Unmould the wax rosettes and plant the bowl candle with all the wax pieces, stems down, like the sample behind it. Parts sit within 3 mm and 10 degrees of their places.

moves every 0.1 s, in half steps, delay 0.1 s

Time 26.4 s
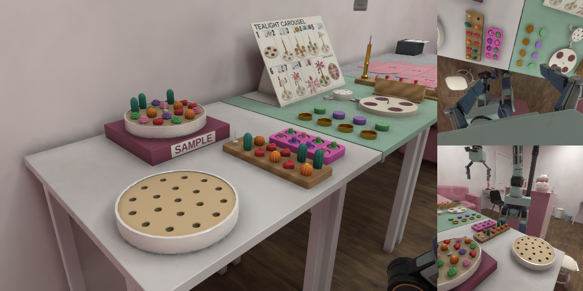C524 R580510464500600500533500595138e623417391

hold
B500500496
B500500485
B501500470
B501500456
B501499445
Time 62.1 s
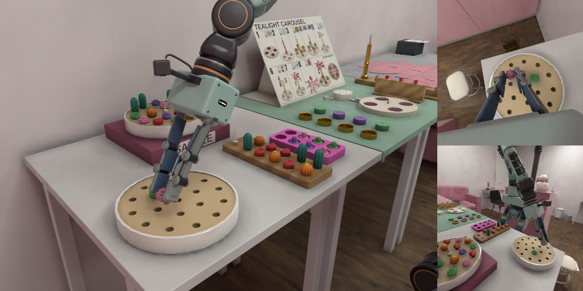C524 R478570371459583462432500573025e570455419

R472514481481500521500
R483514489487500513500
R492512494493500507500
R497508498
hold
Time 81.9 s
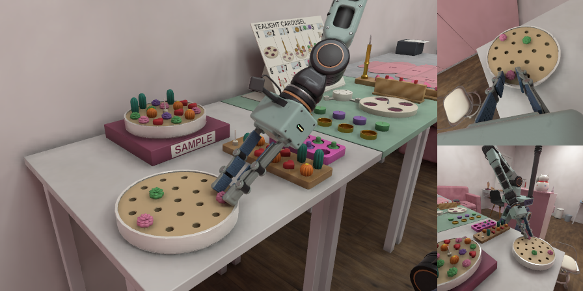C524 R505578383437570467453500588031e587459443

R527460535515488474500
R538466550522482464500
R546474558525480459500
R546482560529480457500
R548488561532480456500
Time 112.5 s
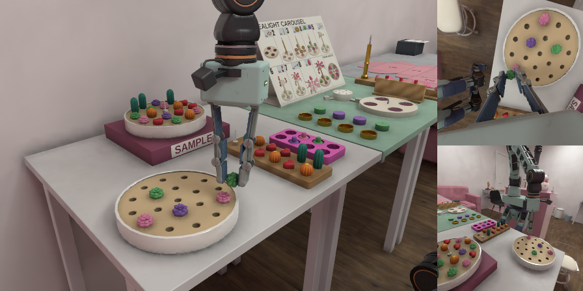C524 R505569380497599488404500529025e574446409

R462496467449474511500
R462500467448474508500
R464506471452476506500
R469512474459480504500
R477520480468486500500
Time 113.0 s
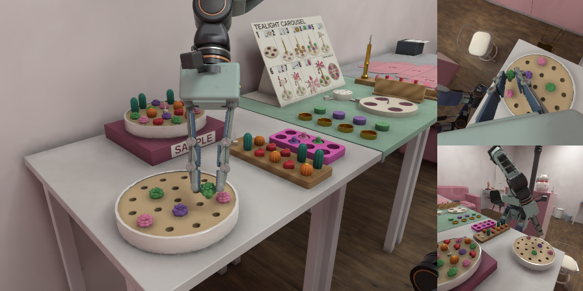C524 R496568371497585447400500506025e571470434

R484526484477490499500
R491522489487494501500
R496516495494496501500
hold
hold
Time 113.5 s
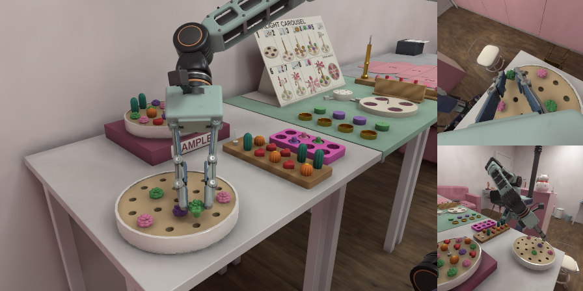C524 R491573367504570429400500494025e566488436

hold
hold
hold
R500512500
R498522499501500498500
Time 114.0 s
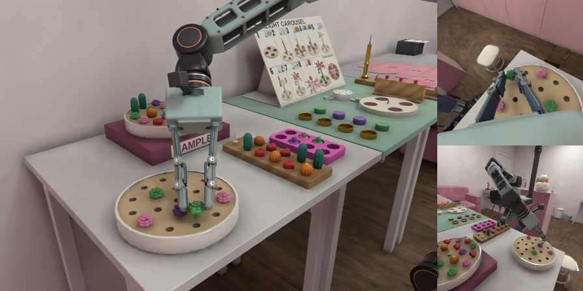C524 R491573367504571429400500494025e566488436

R498522499
R499516502
R499510502
R500508500
R500508500
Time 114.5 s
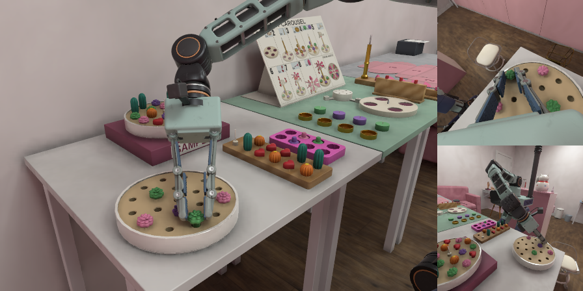C524 R491578367505571429400501494025e565491436

R500506500
hold
hold
hold
R500500500500500500510
R500500500500500500506
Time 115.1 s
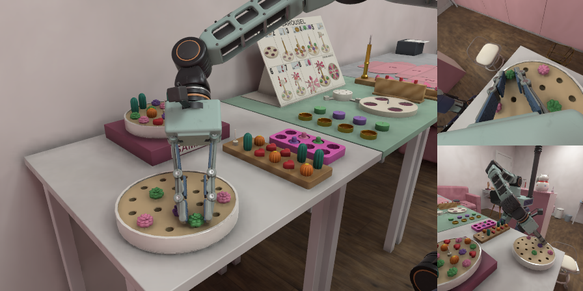C524 R491579367505571430400501494025e564492436

hold
hold
R500490500
R500474500
R509456511507504500500
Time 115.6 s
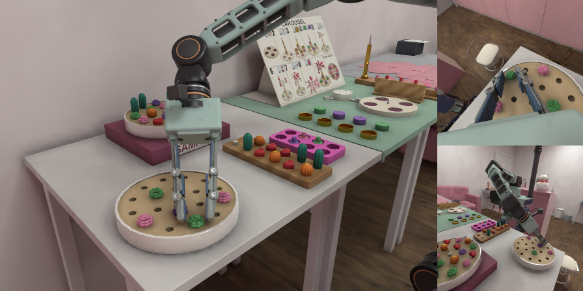C524 R491578367505571429400501494031e565491436

R526448532519510501500
R544448556532516500500
R559458577543522498500
R569470588549524495500
R571480592554524491500
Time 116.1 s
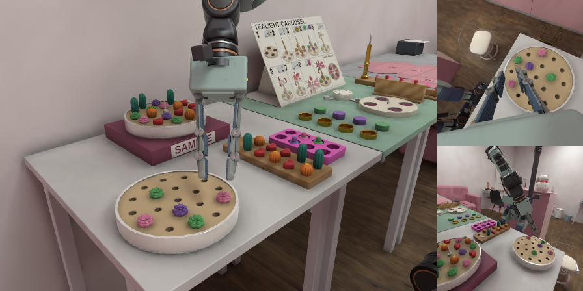C524 R501565381496587451400500509031e576465437

R569488590554526488500
R566492588551526486500
R566494591551524482500
R564498592552524480500
R562504590551526479500
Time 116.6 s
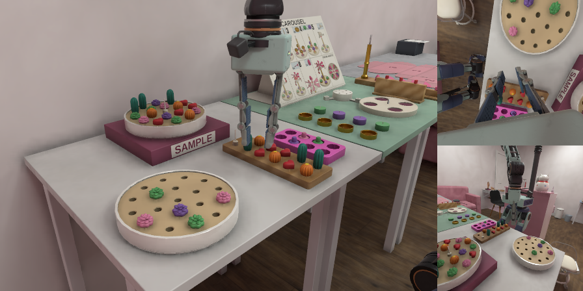C524 R518562404498600494405500531031e587438417

R561506592550526476500
R560508594550526473500e463516470
R560512594546526471500e452532482
R559518595545526470500e440546486
R560522597545526465500e431562492
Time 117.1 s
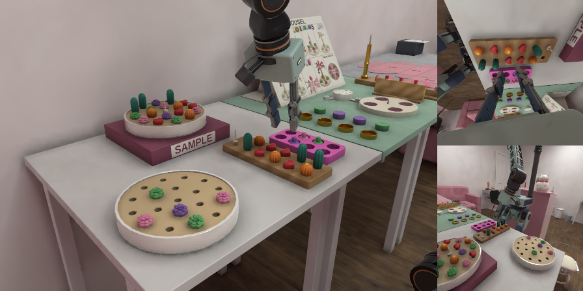C524 R535563429523591535416500554031e581438406

R556524591542524466500
R549528581536520469500
R542530567528516473500
R530530549521512480500
R519526530513508487500
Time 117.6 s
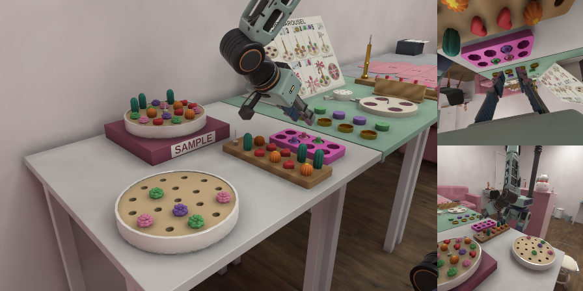C524 R550571454556562554430501572031e565456406

R510520514
R504512505
hold
hold
hold
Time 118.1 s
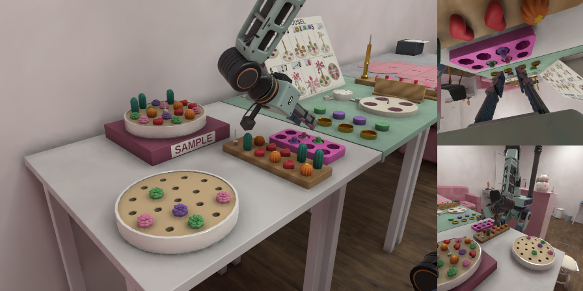C524 R552574457560558555432500574031e560463407

hold
R500500500501500498500
hold
R500500500500500500500
R500500500
R500506500500500500489
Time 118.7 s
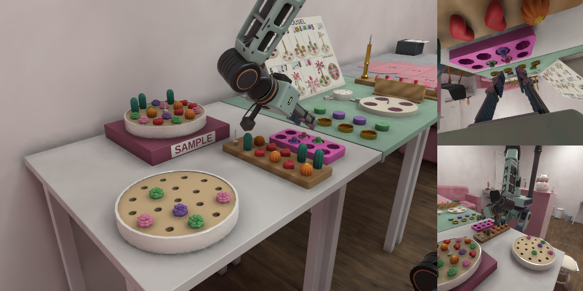C524 R552574457560557556432500573031e560463407

R500518500
R500524500
R500524500499500502500
R500520500
R499514502
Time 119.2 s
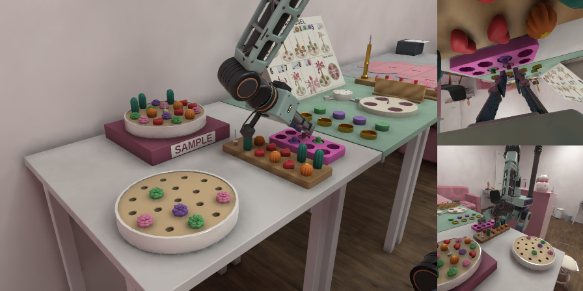C524 R552579457560558555432500574020e559466408

R499508502
hold
hold
hold
R500500500500500500488
hold
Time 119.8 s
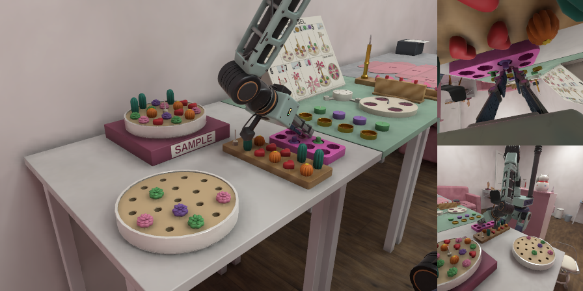C524 R552581457560558555432500573020e558468408

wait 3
R500500500500500500497
R500500500500500500497
R500500500500500500497
R500500500500500500497
R500500500500500500497
R500500500500500500497
R500490500500500500497
R500474500500500500497
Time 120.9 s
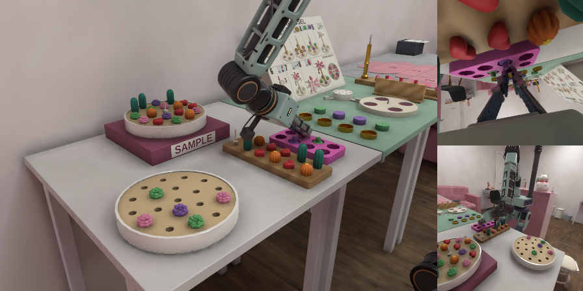C524 R552580457560558555432500573011e558468408

R495464489494500505497
R486460474484500516497
R478466458474500528497
R473474448468502536497
R470484441463502540497
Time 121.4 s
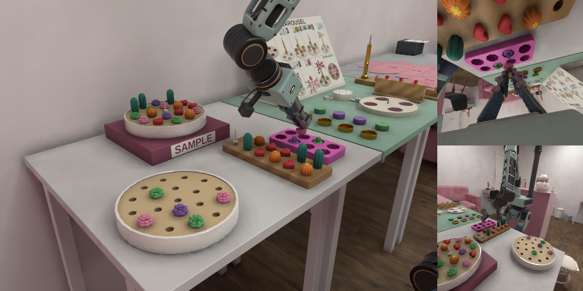C524 R548572450550574546432500573011e566455409

R470492441463500540497
R470496441462500542504
R470498441462500542500
R469504443461500539500
R470508441461500539500
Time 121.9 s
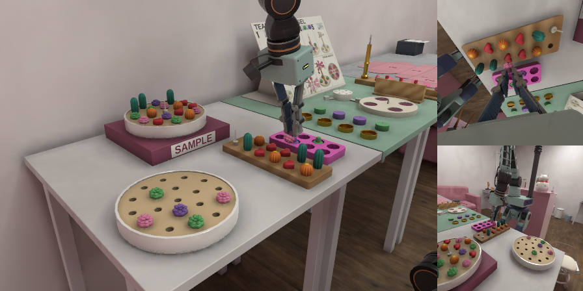C524 R541570436520596519432499573011e586437414

R472512442462500542500
R471516444462502542500
R471522444460500541500
R471528444460500541500
R471534446462500542500
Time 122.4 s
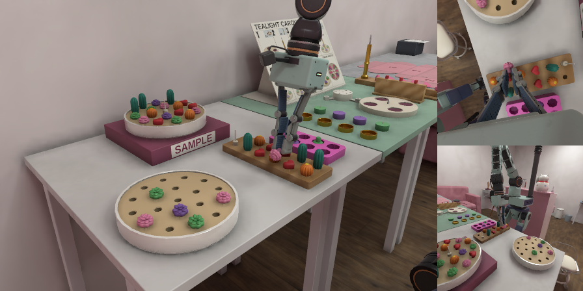C524 R533575418480596481432500573011e600437430

R474542453467500538500
R479544464476502528500
R489538480487502515500
R497530491494500505500
R499518497
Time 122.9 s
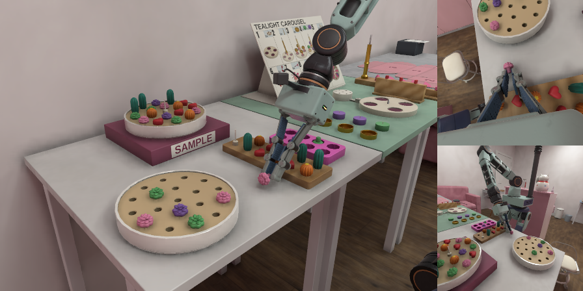C524 R528585408458582461432500574011e610459456

hold
R500502500
hold
hold
R500500500500500500526
hold
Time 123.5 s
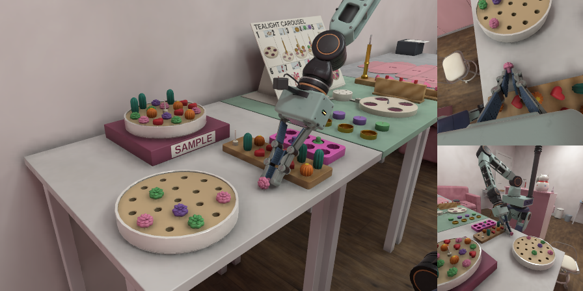C524 R528586408458582461432500574011e609462457

hold
hold
hold
hold
R500490500
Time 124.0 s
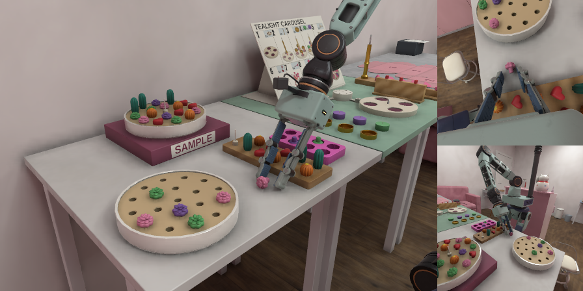C524 R528586408458582461432500574037e609462457

R500472500
R499462497507500493500
R497464493517500478500
R492470487528498466500e411400367
R487476487534498460500e404420353
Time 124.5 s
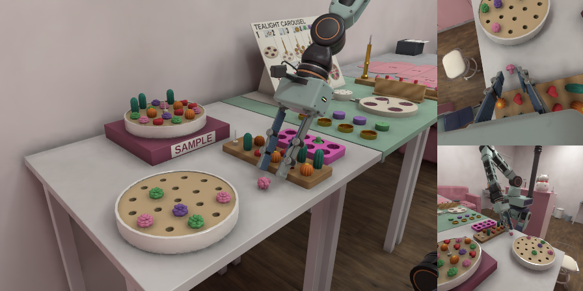C524 R528580408464587466432500574037e605450447

R486482488538500458500e409452363
R488488489542500456500e414484381
R488492489543500454500
R486498488543500454500
R486500488543500454500
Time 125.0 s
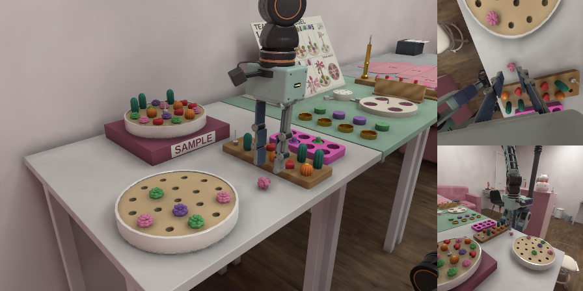C524 R524575405501600500432501573037e582440413

R486504488544500453500
R489508488542500456500
R491512492539500461500
R495512494532500466500
R496514495522500474500
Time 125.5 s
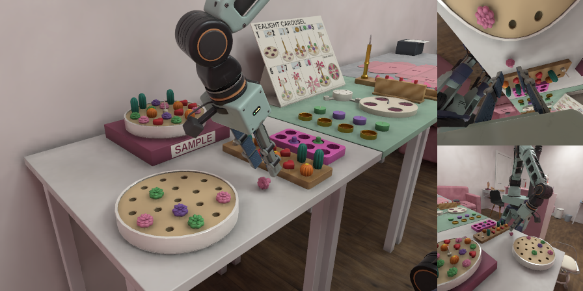C524 R521575402540584536433500574037e559460392

R498514496518498481500
R498512499512498489500
R498508499506500495500
R500504500501500498500
hold
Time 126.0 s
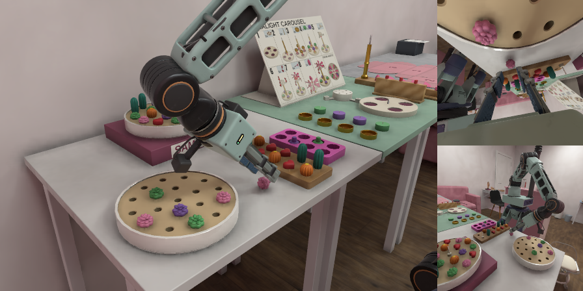C524 R520578401552571548432500574037e551475383

hold
hold
hold
R497512505
R494522508
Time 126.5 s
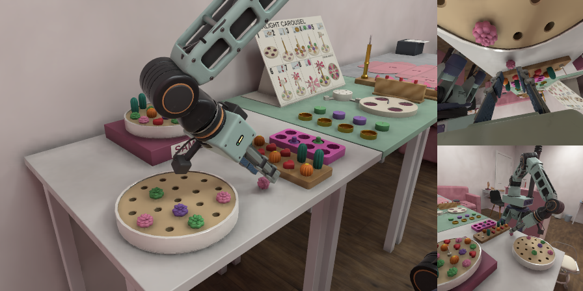C524 R520579401552571548432500573037e551475383

R496528507500502500500
R499526502
R500520500
R500512500
R500508500
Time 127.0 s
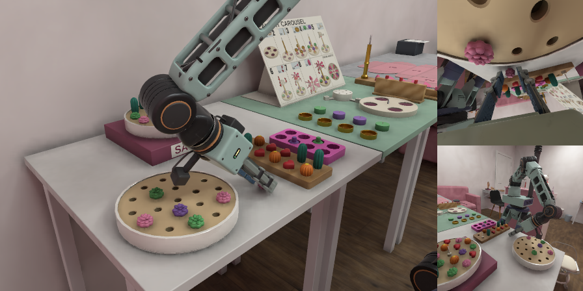C524 R519585402552571547433500574037e550481384

R500506500
hold
hold
R500500500500500500483
hold
hold
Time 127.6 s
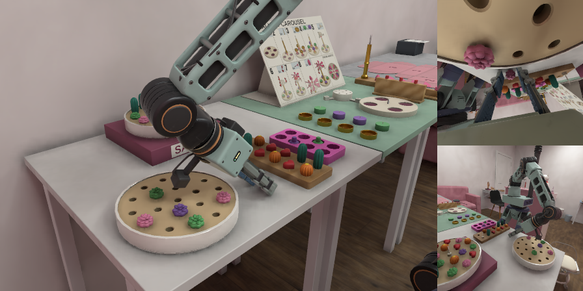C524 R519586402552571547433500574037e549481383

hold
hold
R500500500500500500493
R500500500500500500504
hold
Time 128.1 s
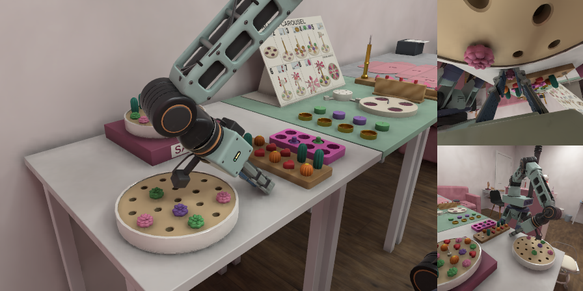C524 R519586402552571547433500574025e549481384

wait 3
R494486498495500504500
R488470497490500510500
R479464495482500519500
R467466495476500528500
R458468494469500535500
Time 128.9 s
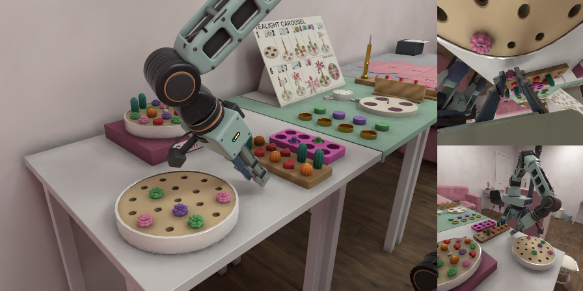C524 R516581401546578542433500574025e552473387

R455472491463500540500
R452474492461500543500
R452478492462500542500
R452484492462500542500
R452486492459500542500
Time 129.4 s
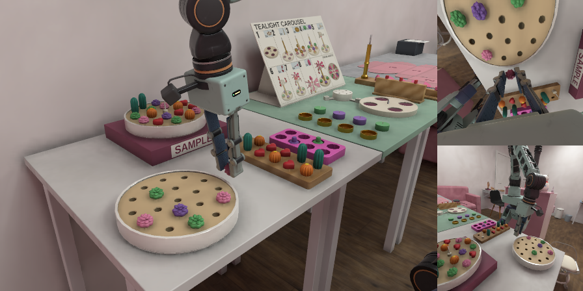C524 R503573398509599509432500574025e565453403

R452488492459500542500
R451492493461500543500
R452496492461500543500
R452498492461500543500
R456500494464500539500
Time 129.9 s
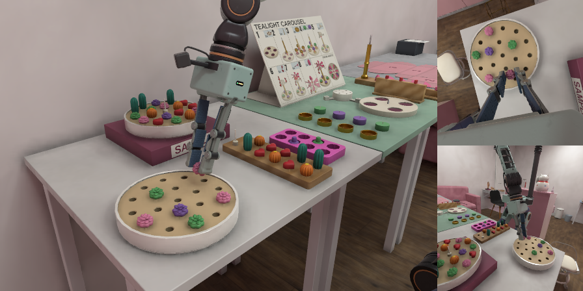C524 R490571396470592473432500573025e577452425

R462504496469500532500
R469506496475500526500
R478508497481500521500
R487508498488500514500
R493508500493500507500
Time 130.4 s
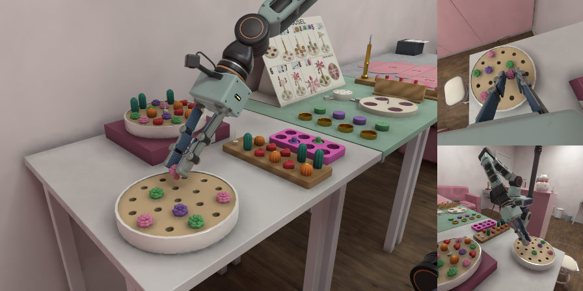C524 R482572394450573453432500573025e586471449

hold
hold
hold
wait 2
R501512498499500502500
R501522498
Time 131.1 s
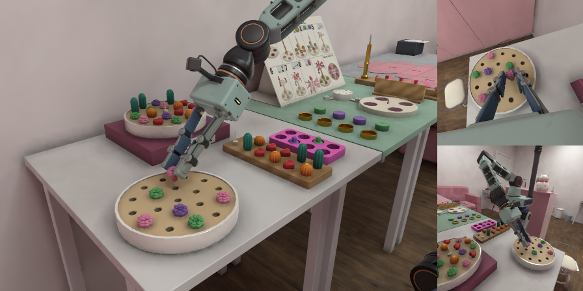C524 R481573394448571451432500573025e587476452

R500522500
R502516501
R500512500502500501500
R500510500
R500508500
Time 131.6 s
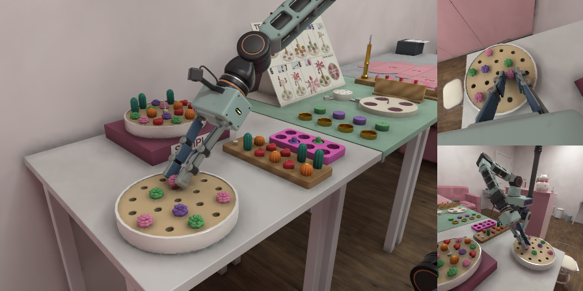C524 R481578394448570451432500573025e586480453

R500506500
R500504500
hold
hold
R500500500500500500510
R500500500500500500506
